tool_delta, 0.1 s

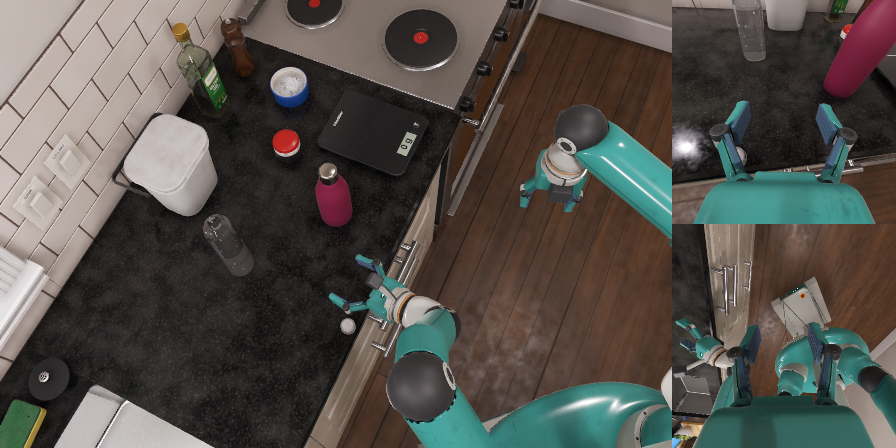R 270 1061 492, 0 100 0, 99 0 -16, 61. L -93 1264 429, -76 37 54, 57 -3 82, 83. Camera 1342, -8 91 40, 100 9 0

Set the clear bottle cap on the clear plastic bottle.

R500500500 L484459477515490495497
